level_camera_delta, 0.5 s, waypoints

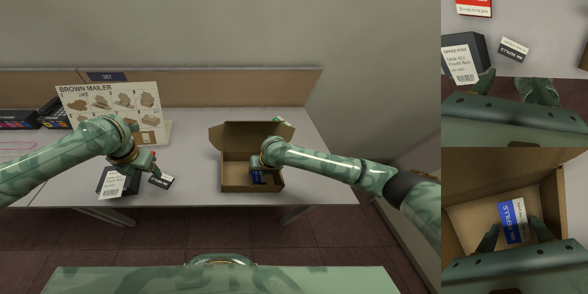R 167 557 311, 0 97 23, 100 0 0, 67. L -249 441 239, 0 100 9, 98 2 -18, 76. Base. Head 0 52. Camera 1343, 0 78 62, 100 0 0

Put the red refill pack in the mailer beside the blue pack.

R512400481499499500500 L459504577498439497500
